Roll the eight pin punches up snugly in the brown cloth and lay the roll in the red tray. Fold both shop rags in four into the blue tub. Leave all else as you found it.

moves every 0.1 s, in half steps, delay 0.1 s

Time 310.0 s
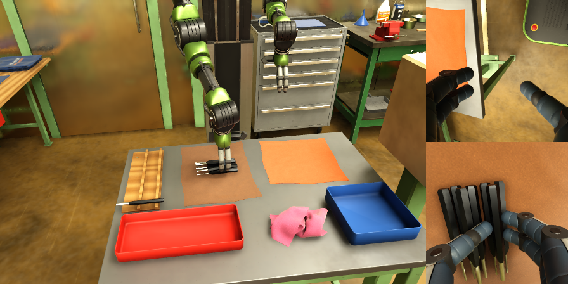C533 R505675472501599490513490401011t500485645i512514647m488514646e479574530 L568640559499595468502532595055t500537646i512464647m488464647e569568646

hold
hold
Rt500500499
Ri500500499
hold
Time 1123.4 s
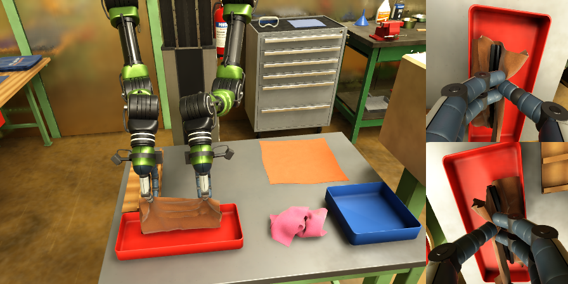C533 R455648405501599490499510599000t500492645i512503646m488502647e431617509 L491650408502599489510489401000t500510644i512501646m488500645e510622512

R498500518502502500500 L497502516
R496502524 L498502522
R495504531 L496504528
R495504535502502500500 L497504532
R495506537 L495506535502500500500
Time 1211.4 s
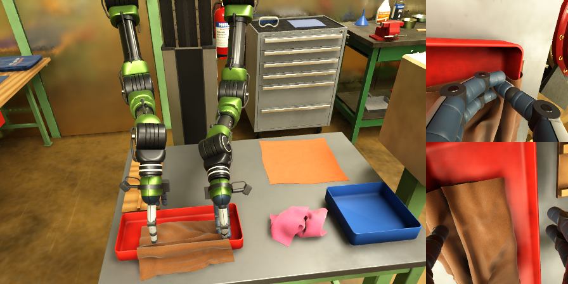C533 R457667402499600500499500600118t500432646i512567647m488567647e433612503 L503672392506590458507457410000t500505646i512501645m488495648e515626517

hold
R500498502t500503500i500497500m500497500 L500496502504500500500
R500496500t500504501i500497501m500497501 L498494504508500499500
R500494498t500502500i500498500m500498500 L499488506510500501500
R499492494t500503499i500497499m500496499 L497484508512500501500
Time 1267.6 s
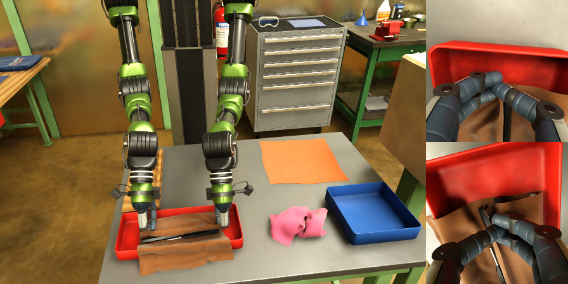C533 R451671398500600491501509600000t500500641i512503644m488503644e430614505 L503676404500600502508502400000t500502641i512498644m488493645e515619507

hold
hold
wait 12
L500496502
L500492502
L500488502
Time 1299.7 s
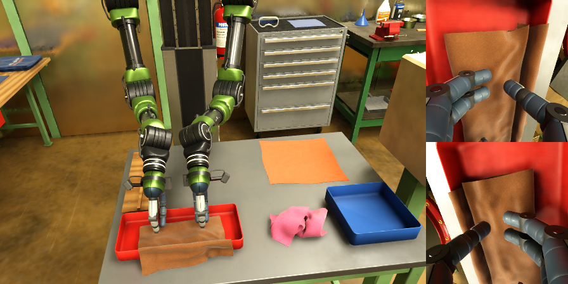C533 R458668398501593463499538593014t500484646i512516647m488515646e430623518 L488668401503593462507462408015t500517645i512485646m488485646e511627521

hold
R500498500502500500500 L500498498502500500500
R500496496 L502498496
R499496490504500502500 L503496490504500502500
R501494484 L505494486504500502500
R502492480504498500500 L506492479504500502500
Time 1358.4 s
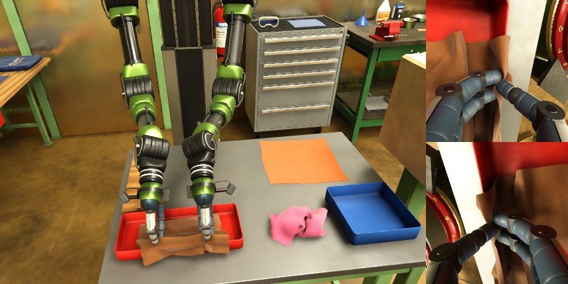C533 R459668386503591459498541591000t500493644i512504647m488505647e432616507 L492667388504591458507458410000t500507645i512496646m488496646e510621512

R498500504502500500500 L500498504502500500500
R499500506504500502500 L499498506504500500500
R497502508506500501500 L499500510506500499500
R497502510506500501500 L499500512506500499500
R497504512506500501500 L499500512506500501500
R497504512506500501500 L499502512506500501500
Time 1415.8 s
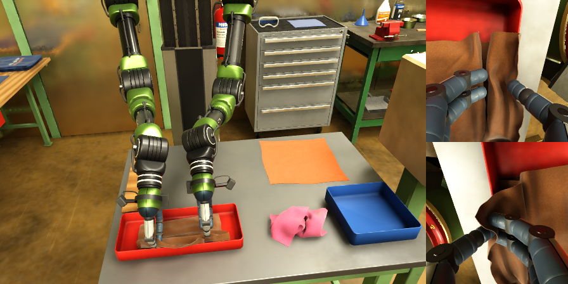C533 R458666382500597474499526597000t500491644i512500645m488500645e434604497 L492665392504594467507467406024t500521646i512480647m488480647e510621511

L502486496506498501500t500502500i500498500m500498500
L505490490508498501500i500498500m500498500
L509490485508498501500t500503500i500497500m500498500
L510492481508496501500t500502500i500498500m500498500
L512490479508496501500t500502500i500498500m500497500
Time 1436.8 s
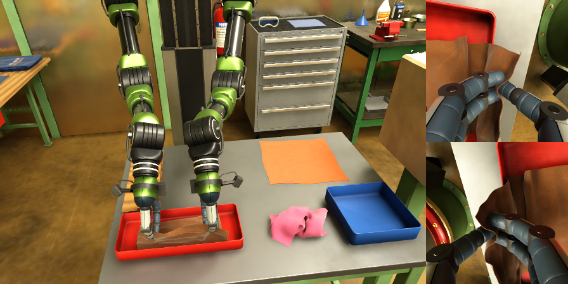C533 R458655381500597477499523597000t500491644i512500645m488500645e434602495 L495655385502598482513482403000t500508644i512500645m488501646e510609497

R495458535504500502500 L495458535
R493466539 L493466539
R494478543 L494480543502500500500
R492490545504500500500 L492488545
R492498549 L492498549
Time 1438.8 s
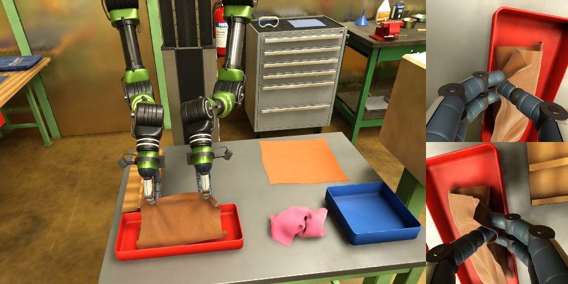C533 R453659414499599484499516599000t500491644i512499645m488500645e428626521 L491659418503599486513485402000t500508644i512500645m488501646e512629524

R498524518502500502500 L498524518
R497518514 L499518514
hold
hold
hold
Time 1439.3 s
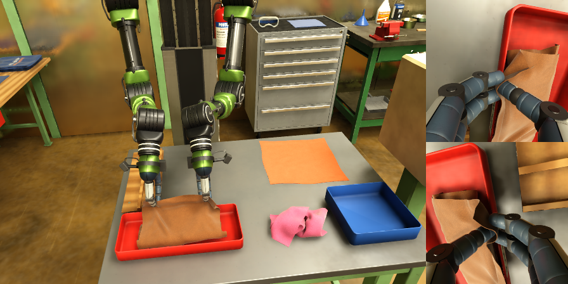C533 R452664418498599486499514599000t500491644i512499645m488500645e428628524 L490664421502599487513486402000t500509644i512500645m488501646e513630527

hold
hold
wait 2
R500502502502500500500 L500502504502500500500
R500504504504500500500 L500504504504500500500
R499508506506500499500 L499508506
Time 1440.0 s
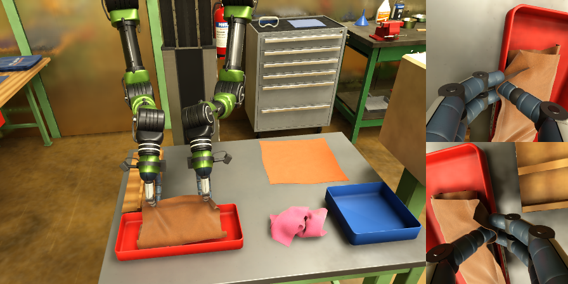C533 R452665418498599486499514599000t500491644i512499645m488500645e428628524 L490665421502599487513487402000t500508644i512500645m488501646e513630527

R499510506506500499500 L499510506506500499500
R497510506506500501500 L499512506506500501500
R499510508506500501500i500486492m500486492 L499510506506500501500
R499506514t500513493i500493495m500492495 L499504512t500487493i500508495m500508494
R500502518t500502499i500505500m500505500 L498500518t500498499i500495499m500495499
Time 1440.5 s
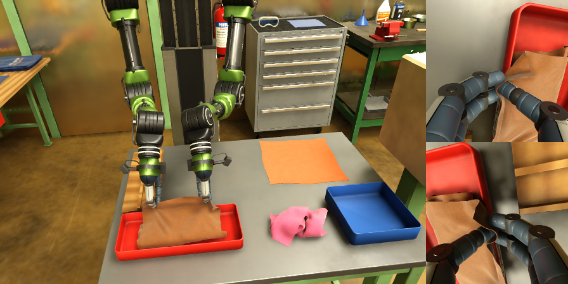C533 R452667418498599490499510599000t500491644i512499645m488500645e428627523 L490667422502600491513490401000t500508644i512500645m488501646e512630526

R500500518t500494502i500514502m500514502 Lt500507502i500487501m500486501
Rt500495502m500512502 L499498514t500506503i500489502m500488502
R499498514t500489502i500515501m500514501 L499500514t500511502i500486502m500485501
R500498518t500495501i500506500m500506500 L498500520t500505501i500494501m500493501
R500498524t500494500i500506500m500506500 L496500524t500506500i500493500m500493500
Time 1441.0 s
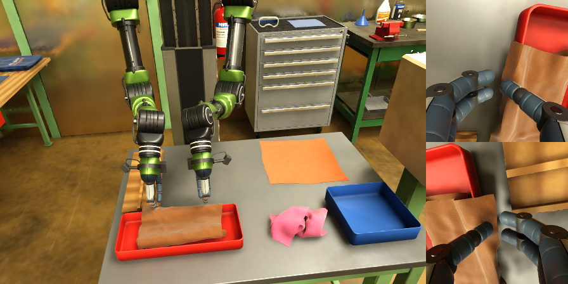C533 R452667421498600491499509600011t500485645i512514647m488514646e427628525 L490667425501600491513491401011t500515646i512487646m488487647e513631528

R500498528t500496500i500504500m500504500 L496498526m500497500
R501498530t500495500i500505500m500505500 L496498528t500505500i500495500m500495500
R501498530t500496500i500504500m500504500 L496496528m500497500
R500494524t500496500i500504500m500504500 L498494524t500504500i500496500m500496500
R499488516t500496500i500504500m500504500 L497488516t500503500i500497500m500497500
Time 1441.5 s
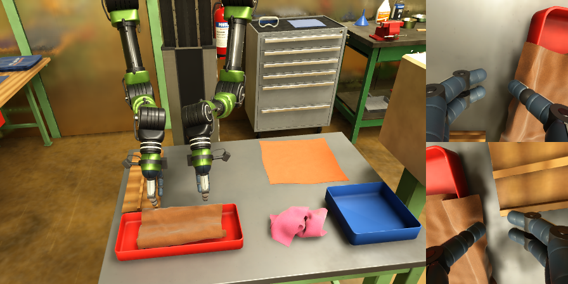C533 R452667426498600491499509600027t500477645i512521646m488521646e426630529 L489667430501600491513491401026t500522646i512479647m488479647e513632532

R499480510t500496500i500504500m500504500 L499482510t500504500i500495500m500495500
R499476508t500496500i500504500m500504500 L499476508
R501476506t500496500i500504500m500504500 L501474506t500505500i500495500m500495500
R500478504t500496500i500504500m500504500 L500478504i500497500m500497500
R500486502502500500500t500496500i500505500m500505500 L500486502502500500500t500505500i500495500m500495500
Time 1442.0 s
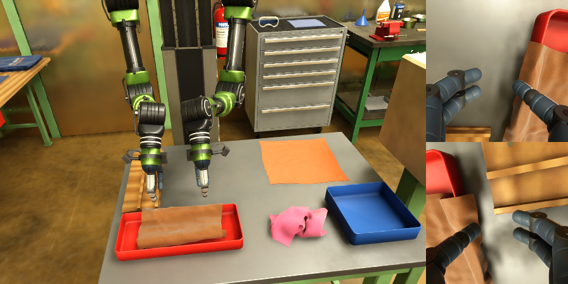C533 R452664428498600491499509600038t500471646i512527647m488527647e426631530 L489664432501600491513491401038t500528646i512473647m488473647e513633533

R500492502504500500500t500497500 L498492500504500500500i500497500m500497500
R500498500506500499500t500496500i500505500m500505500 L498496500506500499500t500505500i500495500m500495500
R502500500506500499500t500496500 L498500500506500501500t500503500
R502500498506500499500t500495500i500505500m500505500 L500500498506500501500t500505500i500495500m500495500
R504500498 L500502498
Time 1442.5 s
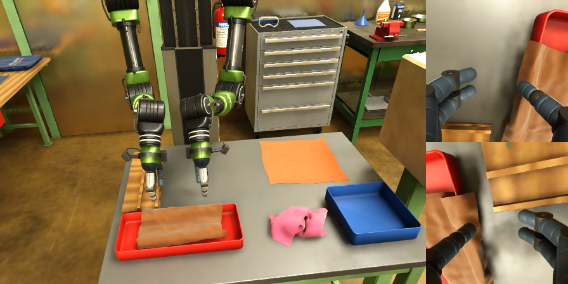C533 R452662428498600494499506600050t500466646i512533647m488533647e427630529 L489662432501600494513494401050t500534646i512467647m488467647e513632531

R504502498506500499500t500495500i500505500m500505500 L500502498504500500500t500505500i500494500m500494500
R504504498 L498502498506500499500i500496500m500496500
R504504498506500499500t500495500i500505500m500505500 L498502496506500501500t500505500i500494500m500494500
R504502498506500499500 L498502496506500501500i500497500m500496500
R504502498t500495500i500505500m500506500 L500504496506500501500t500506500i500495500m500495500
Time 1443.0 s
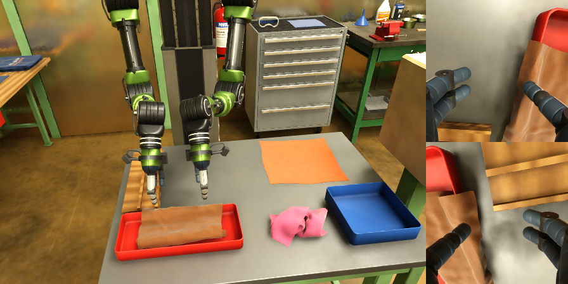C533 R453663427498600497499503600063t500459646i512539647m488539647e427629526 L488663431501600498513498401063t500540646i512461647m488461647e512631529

R504502498506500497500m500504500 L500504496i500496500
R506504497t500495500i500506500m500505500 L500504496504500502500t500505500i500494500m500495500
R506502497506502499500i500504500 L498504496504500502500t500504500m500496500
R504504498506502499500t500495500i500506500m500505500 L498502496506500501500t500505500i500495500m500494500
R504502496506500499500i500504500 L500502496506500499500i500496500
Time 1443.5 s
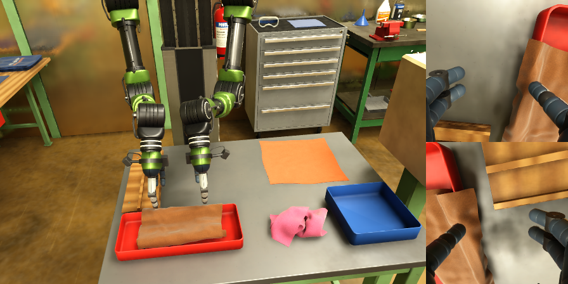C533 R454664427499600501499499600076t500453646i512546647m488546647e428627524 L488664430500600501513501401077t500548646i512454647m488454647e512630527

R504502496506500499500t500494500i500505500m500506500 L500502496506500499500t500505500i500495500m500495500
R504502498t500496500m500504500 L500504498506500499500t500505500i500495500m500495500
R504502498504500500500t500495500i500505500m500506500 Lt500505500i500495500m500495500
R502502500506500499500t500496500i500504500 L500500500504500502500t500505500i500495500m500495500
R502500500t500495500i500505500m500505500 L500500500506500501500t500504500i500495500m500495500
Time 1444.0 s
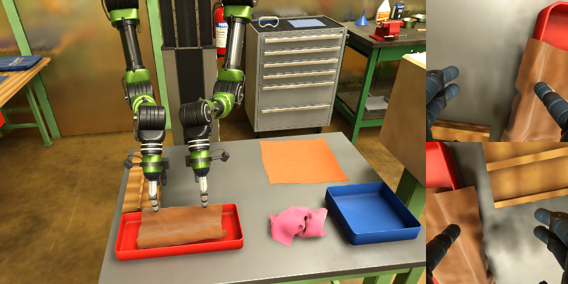C533 R455665426499600505499495600089t500446646i512553647m488553647e429626521 L488665429500600506513505401091t500555646i512447647m488447647e511629524

R500500500506500499500i500504500
L500500500
hold
R500498502
hold
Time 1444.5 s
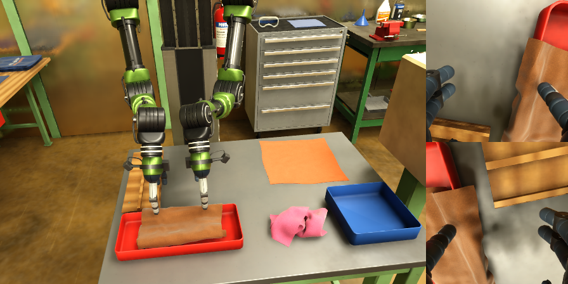C533 R455665425499600508499492600099t500441646i512558647m488557647e429625519 L488665429499600508513508401099t500558646i512442647m488442647e511628522

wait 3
L500500500
R500498500
hold
hold
R500500502
hold
hold
R500502500 L500502502
R500506498 L500508500
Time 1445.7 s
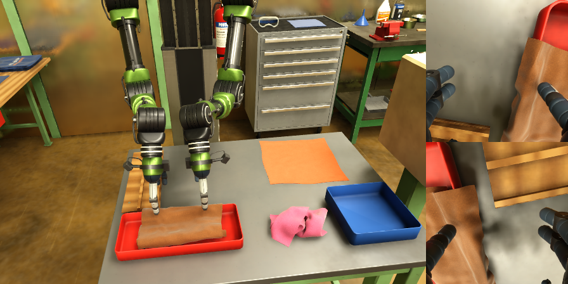C533 R455665425499600508499492600099t500441646i512558647m488557647e429624519 L488665428499600508513508401099t500558646i512442647m488442647e511628522

R502514496 L500516498
R501520494 L500520498
R501522494 L500522498
R501522494 L500520498
R500518496 L500518500
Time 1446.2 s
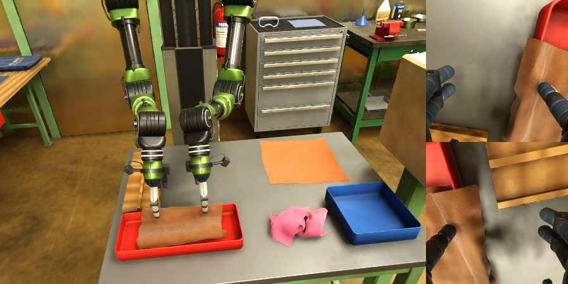C533 R455668424499600509499491600099t500441646i512558647m488557647e429624518 L488668428499600508513508401099t500558646i512442647m488442647e511628522

R500514500 L500514500
R500510500 L500512502
R500510502 L500508502
L500506502
R500504502 L500504502
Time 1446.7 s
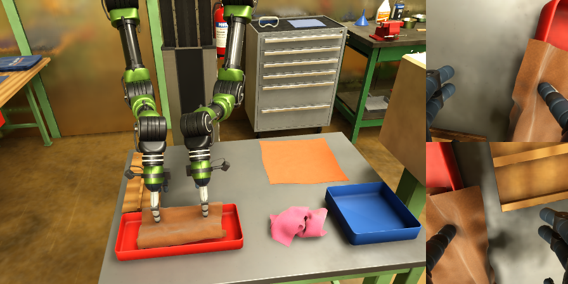C533 R455672423499600508499492600099t500441646i512558647m488557647e429624518 L488672427499600508513508401099t500558646i512442647m488442647e511628522

L500502500
R500500498 L502502498t500501499
R499500494 L501500494
R501498490 L501500490
R503498486 L503500486
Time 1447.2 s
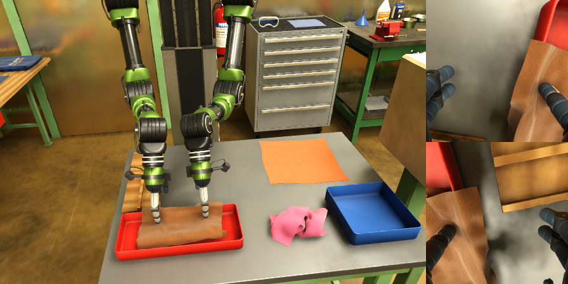C533 R455672423499600508499492600099t500441646i512558647m488557647e430624518 L488672427499600508513508401100t500559645i512442647m488442647e511628522

R503498484 L503500484
R502498480 L502500482
R502500480 L502500480
R502500480t500499500 L502498478
R502500480 L502496480
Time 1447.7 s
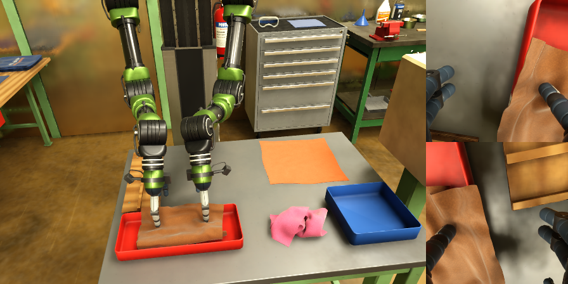C533 R456672419499600508499492600099t500441646i512558647m488557647e430621515 L489673423499600508513508401100t500559645i512442647m488442647e511626519

R502498482 L502496482
R501498486 L503498486
R501498490 L503500488t500500501
R501500492 L501500492
hold
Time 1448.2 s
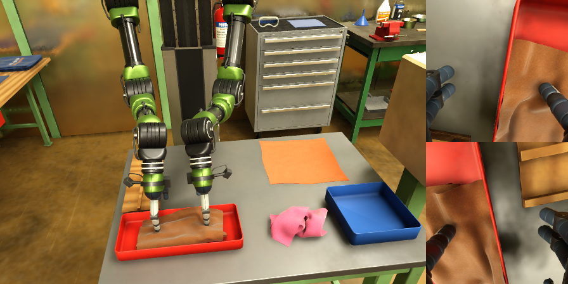C533 R456672415499600508499492600099t500441646i512558647m488557647e431619511 L489672419499600508513508401100t500559645i512442647m488442647e511624516

hold
hold
hold
hold
hold
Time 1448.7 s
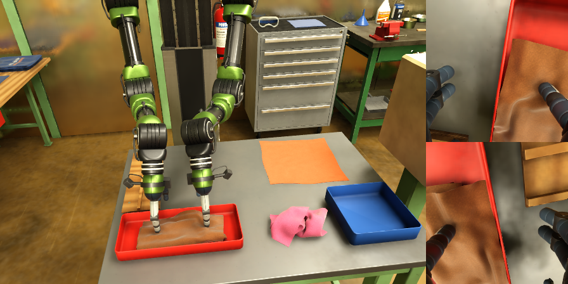C533 R456672415499600508499492600100t500441646i512558647m488557647e431618511 L489672419499600508513508401100t500559646i512442647m488442647e511624515

hold
hold
Lt500499499
Rt500500499
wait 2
Rt500501500
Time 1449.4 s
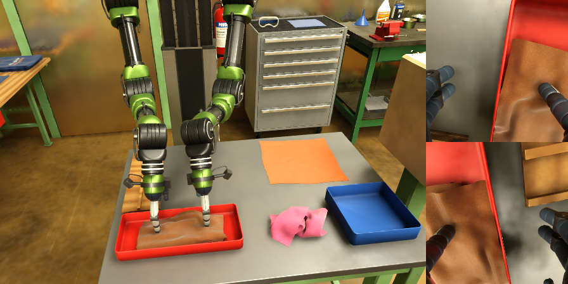C533 R456672415499600508499492600100t500440645i512558647m488557647e431618511 L489672419499600508513508401100t500559645i512442647m488442647e511624515

R500498500 L500500500
L500500498
R500498496 L501500494t500500501
R499498494t500500501 L501498490
R501498492 L503500488
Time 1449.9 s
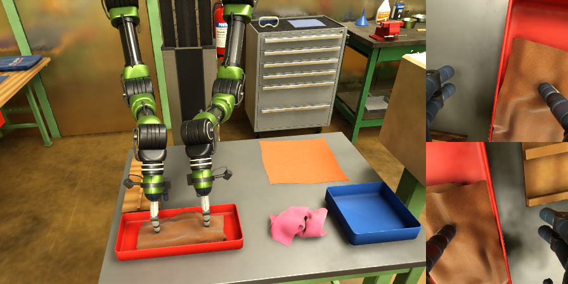C533 R456672414499600508499492600099t500441645i512558647m488557647e431618510 L489672418499600508513508401100t500559645i512442647m488442647e510623515

R501498490 L503500484t500501500
R503500488 L502500482t500501500
R501500486 L502500480
R503500486 L502500478
R501498486 L502498478
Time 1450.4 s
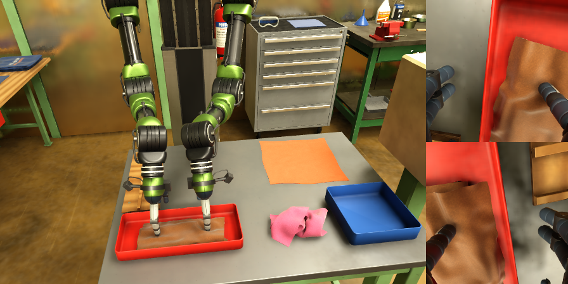C533 R457672412499600508499492600099t500441646i512558647m488557647e432616508 L490673414499600508513508401100t500559646i512442647m488442647e510621512

R503498488 L502496480
R501498488 L502498482
R501498490 L503498484
R501498490 L503500486
L501500490
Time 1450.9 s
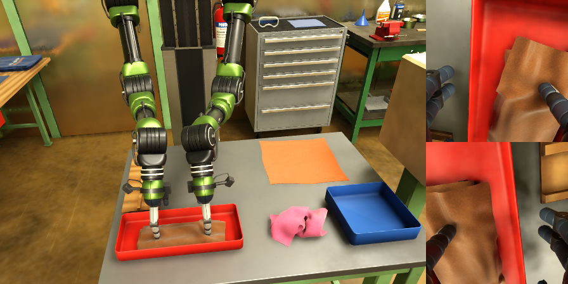C533 R457672409499600508499492600099t500441646i512558647m488557647e432613505 L490672410499600508513508401100t500559646i512442647m488442647e510618508

R502500496 L501500494
hold
R500500500t500499500
L500500500
hold
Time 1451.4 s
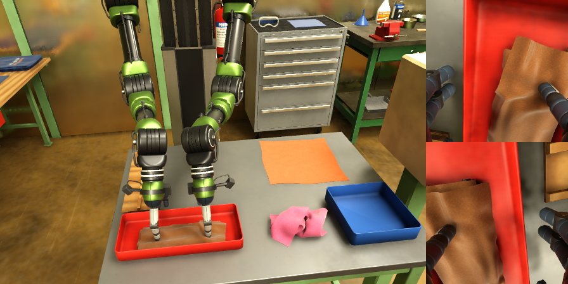C533 R457672408499600508499492600099t500441646i512558647m488557647e433612504 L491672409499600508513508401100t500559646i512442647m488442647e510617506

Rt500499499
hold
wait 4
Rt500501501 Lt500501499
hold
hold
